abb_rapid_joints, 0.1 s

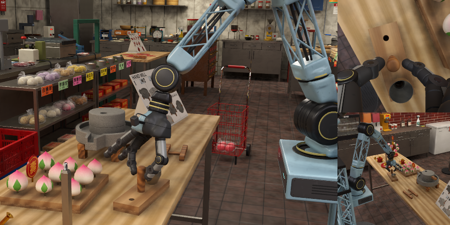R joints -20 17 1 124 23 25 32, 591 258 92, 19 26 -95, 86 -51 4, 34, tips 0 -30 176, 30 124 157, 0 27 178, -30 122 159. Torso joints 378. Camera 313 1403 539, 17 -96 -22, -98 -18 3
MoveAbsJ [-20.4,16.8,1.0,123.8,22.9,25.0,32.4], vmax, fine, tool0;
g_MoveTo 33.9;
Set_thumb [0.0,-30.1,175.5];
Set_index [30.3,124.5,157.2];
Set_middle [0.0,27.1,177.9];
Set_ring [-30.3,122.0,159.4];
Set_torso [377.6];

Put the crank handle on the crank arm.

MoveAbsJ [-20.5,16.8,1.0,123.8,22.9,25.0,32.4], vmax, fine, tool0;
g_MoveTo 13.6;
Set_thumb [0.0,-19.1,175.5];
Set_index [30.3,125.1,157.0];
Set_middle [0.0,16.1,177.9];
Set_ring [-30.3,125.3,156.3];
